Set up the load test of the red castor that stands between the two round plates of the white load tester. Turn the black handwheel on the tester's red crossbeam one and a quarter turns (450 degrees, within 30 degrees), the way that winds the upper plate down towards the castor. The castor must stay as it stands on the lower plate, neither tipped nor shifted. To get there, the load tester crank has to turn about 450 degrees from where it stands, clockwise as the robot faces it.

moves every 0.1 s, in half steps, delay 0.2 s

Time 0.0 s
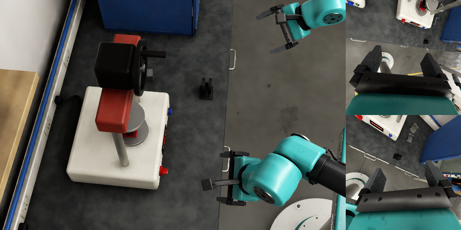C559 R561763466429569511463450578094 L525763357459582539510462592094

hold
L495494512499500502500
L488486529495498506500
L480476546493498511500
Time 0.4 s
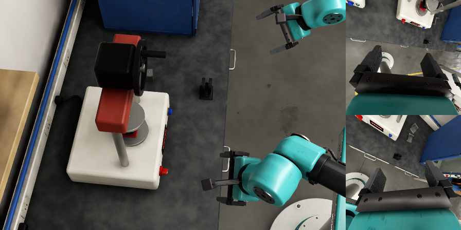C559 R561763466429569511463450578094 L525763357458582538510462592094

L474468560492498515500
L469462572493498517500
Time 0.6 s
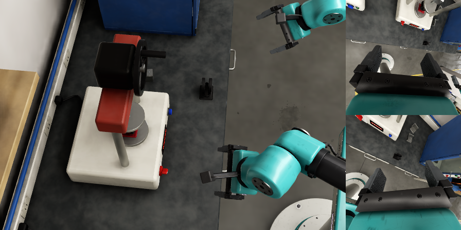C559 R561763466429569511463450578094 L523761361456582536510465593094

L467460579491498517500
L465458579489496518500
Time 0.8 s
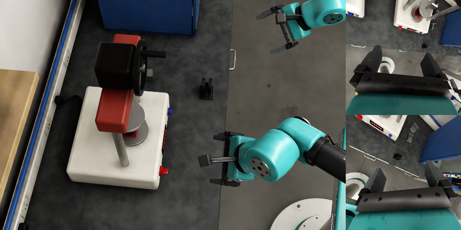C559 R561763466429569511463450578094 L520757369451580533512468594094

L464458582489496520500
L464458582489496520500
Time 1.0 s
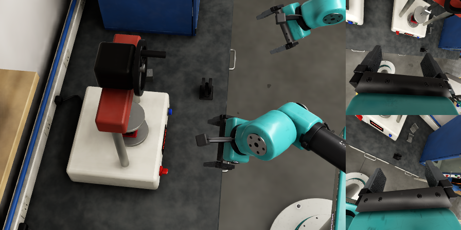C559 R561763466429569511463450578094 L517752377445578529512473595094

L466458581489498518460
L466458581491498517460
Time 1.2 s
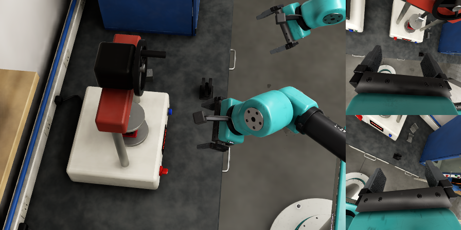C559 R561763466429569511463450578094 L513747386439575525513478597094

L465456579491496519464
L464456582489496520500
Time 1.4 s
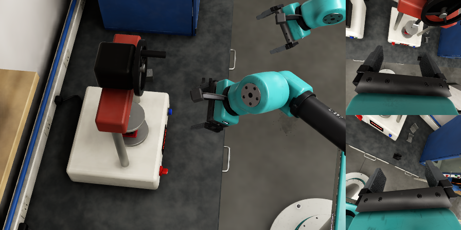C559 R561763466429569512463450578094 L509743395434572521513483598083

L466456581489498520500
L465458579489498520500
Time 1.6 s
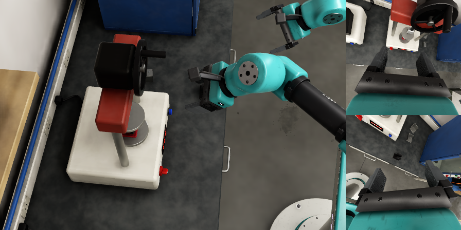C559 R561763466429569512463450578094 L505738404429568518512487598065

L467460572491496517500
L471468565492496515500
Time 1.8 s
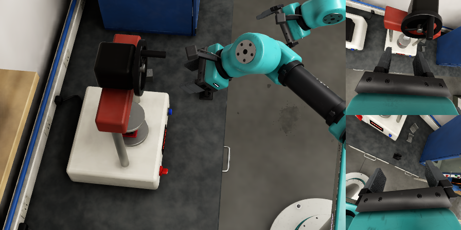C559 R561763466429569512463450578094 L502733413424564515513492599052

L478474551493498512500
L486482531494500508500
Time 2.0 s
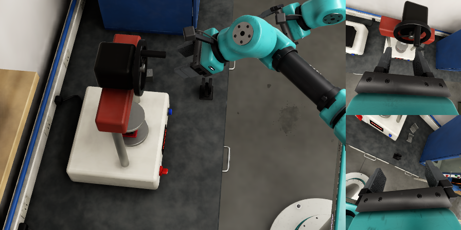C559 R561763466429569512463450578094 L498729421420560511511497599052

hold
L499498502501500502500
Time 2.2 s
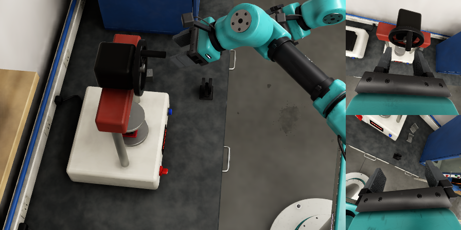C559 R561763466429569511463450578094 L496726426418557509511499599052

hold
hold
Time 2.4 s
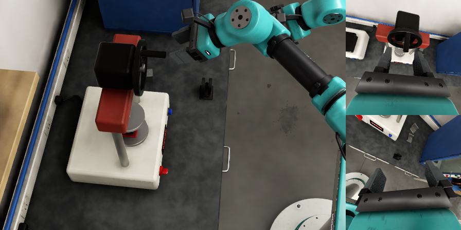C559 R561763466429569511463450578094 L496726426418556509511500599052

L493506504
L480516510
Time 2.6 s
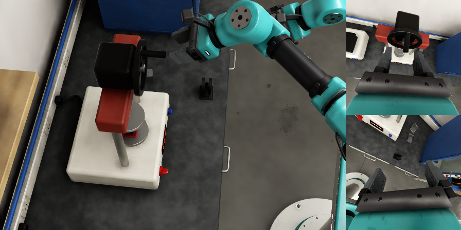C559 R561763466429569511463450578094 L496726426418556509511500599052

L465528515500502500500
L453536516500502500486
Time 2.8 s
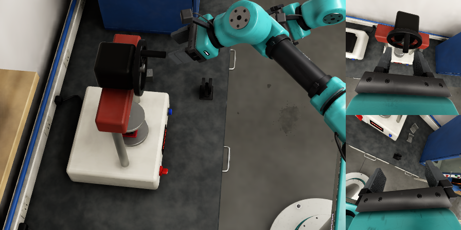C559 R561763466429569511463450578094 L495726427417556509511500599052

L448538515500502500500
L452536514
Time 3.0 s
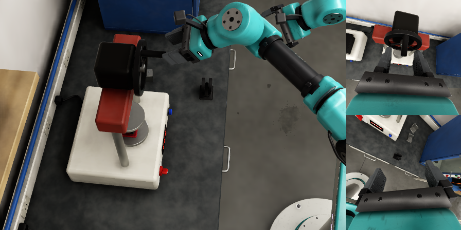C559 R561763466429569511463450578094 L490730429418556510511500599052

L460528506
L472518504
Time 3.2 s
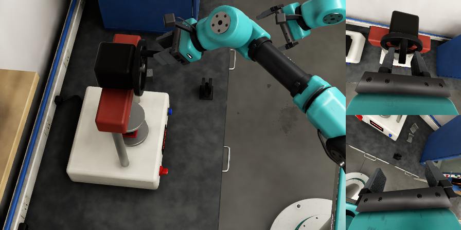C559 R561763466429569511463450578094 L485734431418556510512500599038

L485508500
L494504500
